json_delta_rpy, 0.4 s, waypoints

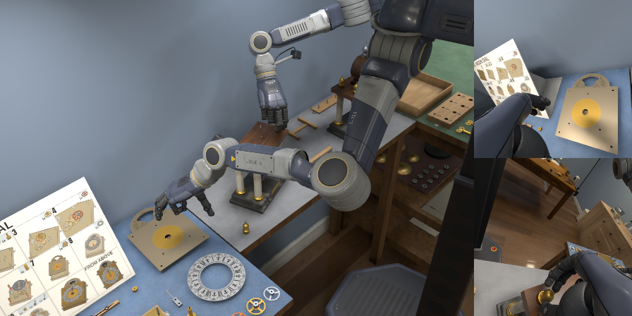R 441 116 1038, 0 1 -100, -77 63 1, 20, tips 15 29 125, 24 65 125, 6 64 125, -10 40 66, -21 39 59. L 469 508 991, 0 0 -100, -87 -49 0, 96, tips 13 16 122, 22 -115 120, 4 -116 123, -14 -114 119, -21 -38 54. Base. Camera -210 1108 1889, 49 -60 -63, -80 -59 -7

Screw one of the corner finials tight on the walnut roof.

{"right": {"position": {"x": 0.5, "y": -1.7, "z": -1.0}, "rotation": {"roll": -0.2, "pitch": -0.2, "yaw": 0.5}, "grip": 0.20, "thumb": {"thumb_x": -0.2, "thumb_y": 0.0, "thumb_z": 0.0}, "index": {"index_x": 0.0, "index_y": -0.8, "index_z": 0.0}, "middle": {"middle_x": 0.0, "middle_y": -0.4, "middle_z": -0.1}, "ring": {"ring_x": -0.1, "ring_y": -0.6, "ring_z": -0.1}, "little": {"little_x": 0.3, "little_y": 0.0, "little_z": -0.3}}, "left": {"position": {"x": -0.4, "y": -1.2, "z": 0.7}, "rotation": {"roll": 0.1, "pitch": 0.0, "yaw": 0.0}, "thumb": {"thumb_x": -0.6, "thumb_y": 0.4, "thumb_z": 0.0}, "index": {"index_x": -0.1, "index_y": -2.1, "index_z": -1.3}, "middle": {"middle_x": 0.2, "middle_y": -0.8, "middle_z": 0.1}, "ring": {"ring_x": 0.1, "ring_y": -0.4, "ring_z": -0.1}, "little": {"little_x": -0.1, "little_y": 0.6, "little_z": 0.5}}, "base": {"forward": 0.0, "left": 0.2, "turn_left": 0.0}}
